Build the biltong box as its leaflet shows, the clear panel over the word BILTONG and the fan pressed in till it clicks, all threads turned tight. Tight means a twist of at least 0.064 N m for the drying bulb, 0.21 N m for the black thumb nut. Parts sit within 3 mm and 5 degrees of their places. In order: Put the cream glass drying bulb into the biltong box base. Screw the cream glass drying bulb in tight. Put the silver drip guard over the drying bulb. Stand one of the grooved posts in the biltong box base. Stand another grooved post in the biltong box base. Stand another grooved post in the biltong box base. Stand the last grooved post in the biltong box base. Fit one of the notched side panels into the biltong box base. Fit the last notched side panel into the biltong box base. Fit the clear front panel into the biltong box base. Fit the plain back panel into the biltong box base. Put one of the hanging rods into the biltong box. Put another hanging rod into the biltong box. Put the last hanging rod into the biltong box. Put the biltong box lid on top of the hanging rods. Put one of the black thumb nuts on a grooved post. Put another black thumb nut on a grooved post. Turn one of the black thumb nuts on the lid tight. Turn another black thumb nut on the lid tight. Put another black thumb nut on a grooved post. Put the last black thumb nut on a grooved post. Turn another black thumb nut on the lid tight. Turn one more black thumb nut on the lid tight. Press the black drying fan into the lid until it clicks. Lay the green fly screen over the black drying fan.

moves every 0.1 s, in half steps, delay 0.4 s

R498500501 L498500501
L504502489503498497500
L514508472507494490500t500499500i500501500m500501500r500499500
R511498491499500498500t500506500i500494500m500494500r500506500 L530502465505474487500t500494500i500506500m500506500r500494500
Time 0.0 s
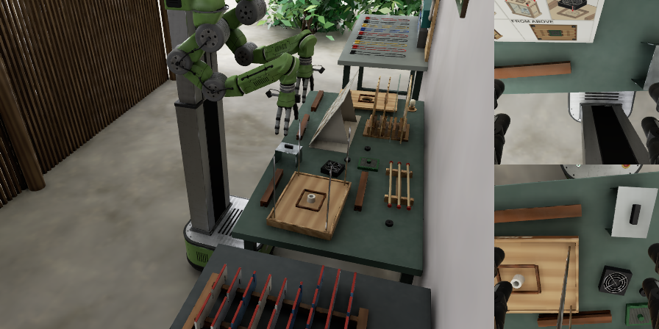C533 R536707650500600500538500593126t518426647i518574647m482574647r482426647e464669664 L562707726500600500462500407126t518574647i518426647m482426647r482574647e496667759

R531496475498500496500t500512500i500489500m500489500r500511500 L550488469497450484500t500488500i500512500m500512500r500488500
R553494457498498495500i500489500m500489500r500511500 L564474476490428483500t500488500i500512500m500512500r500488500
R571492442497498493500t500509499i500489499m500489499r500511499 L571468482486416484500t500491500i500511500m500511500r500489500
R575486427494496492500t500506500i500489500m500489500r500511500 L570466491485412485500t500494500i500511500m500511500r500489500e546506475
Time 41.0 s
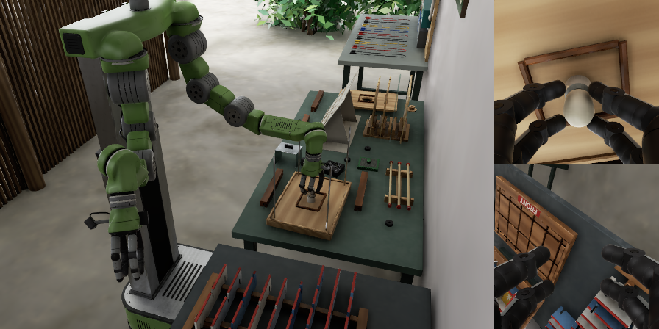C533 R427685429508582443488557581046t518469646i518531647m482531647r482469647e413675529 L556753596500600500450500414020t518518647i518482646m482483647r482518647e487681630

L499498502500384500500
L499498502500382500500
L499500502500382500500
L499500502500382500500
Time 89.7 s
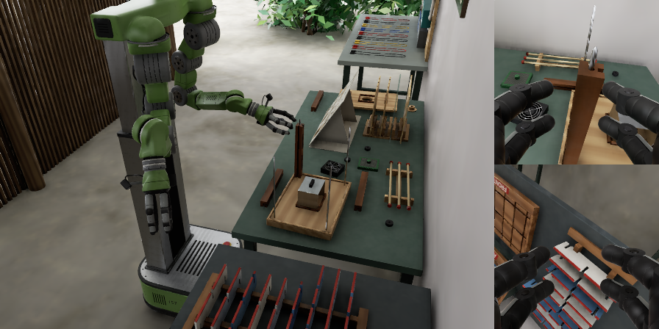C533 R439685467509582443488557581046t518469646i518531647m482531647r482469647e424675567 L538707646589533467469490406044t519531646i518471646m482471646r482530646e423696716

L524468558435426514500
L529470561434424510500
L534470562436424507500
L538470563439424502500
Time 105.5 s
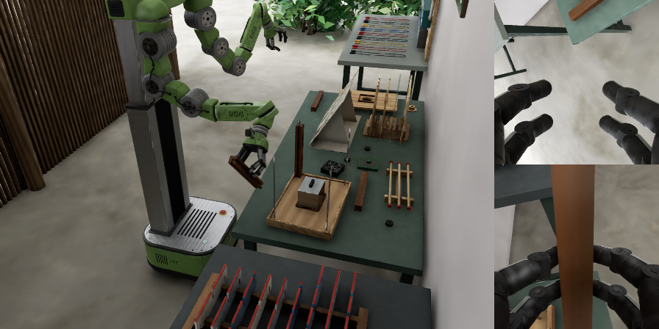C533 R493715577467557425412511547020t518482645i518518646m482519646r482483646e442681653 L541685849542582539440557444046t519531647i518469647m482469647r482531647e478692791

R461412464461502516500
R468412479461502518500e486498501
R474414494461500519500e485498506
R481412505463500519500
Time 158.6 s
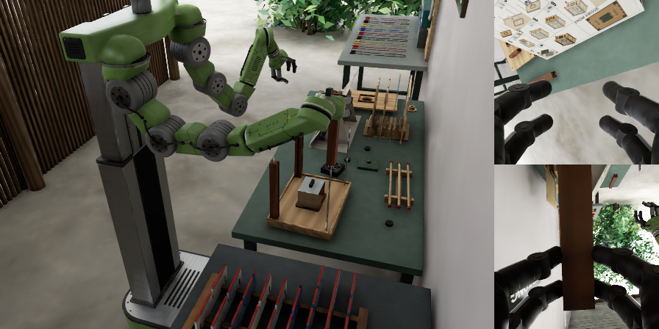C533 R563639549537529588408499538021t518483645i518519645m482519645r482482645e475652521 L542685731542582539440557445046t519531647i518469647m482469647r482531647e479692673

hold
R498498499
hold
R496502499
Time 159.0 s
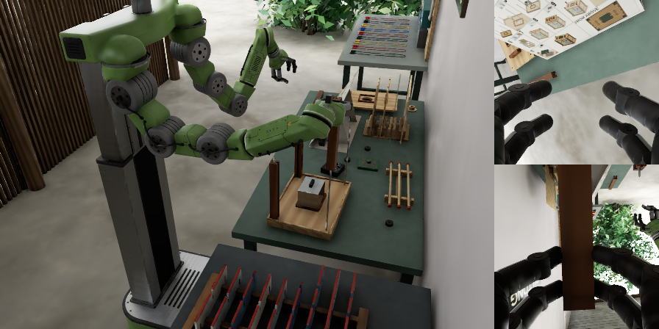C533 R563644549537529588408499538021t518483645i518519645m482518645r482482645e474654521 L542685731542582539440557445046t519531647i518469647m482469647r482531647e479692673

R496520499
R496544499
R498568499
R498586499
R498596499
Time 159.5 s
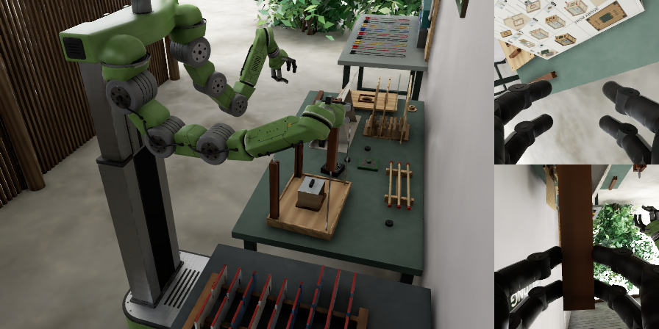C533 R563645549537529588408500538021t518483645i518519645m482518645r482482645e474655522 L542685731542582539440557445046t519531647i518469647m482469647r482531647e479692673

R496596499
R496596499
R496596499500500500500
R496596499
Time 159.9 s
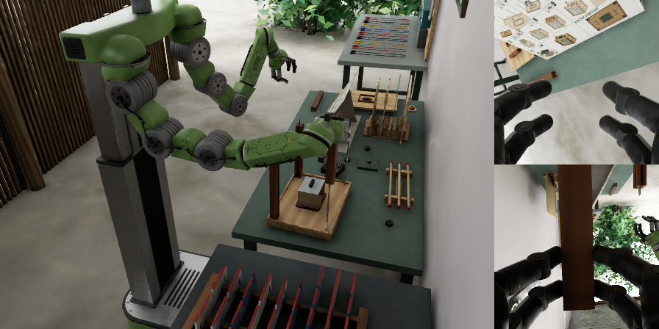C533 R563657549536529588408500538021t518483645i518520645m482518645r482482645e472661522 L542685731542582539440557445046t519531647i518469647m482469647r482531647e479692673

R498596499
R498594499
R498592499
R496578499500500500500
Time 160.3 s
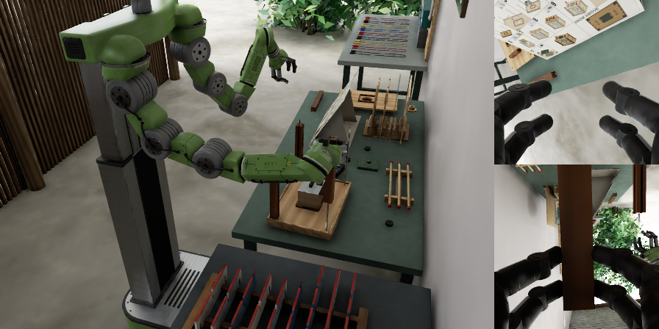C533 R563680549536529589407499538021t518483645i518519645m482518645r482482645e469668523 L542685731542582539440557445046t519531647i518469647m482469647r482531647e479692673

R496560499
R498542499
R498530499
R496524499
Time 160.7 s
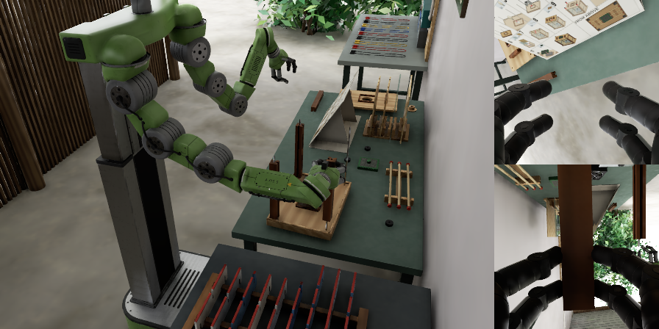C533 R563700549536529589407499538021t518482645i518519645m482519645r482482645e470672523 L542685731542582539440557445046t519531647i518469647m482469647r482531647e479692673

R496520499
R496512499
hold
hold
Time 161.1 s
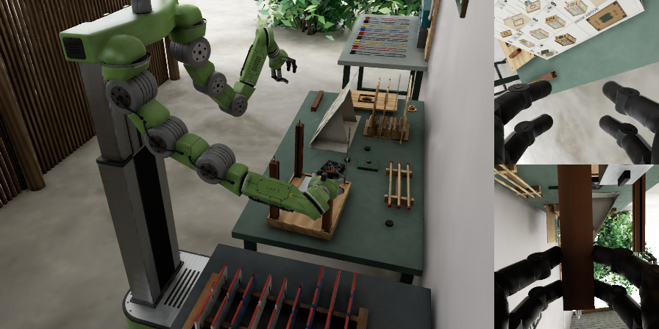C533 R563708549536528589407499538021t518483645i518519645m482518645r482482645e471672523 L542685731542582539440557445046t519531647i518469647m482469647r482531647e479692673

R498500499
R498498499t500521491i500464480m500469486r500534481
Rt500508497i500486495m500489496r500513495
Rt500499500i500500501m500500501r500499500
Rt500499500i500501500m500501500r500499500
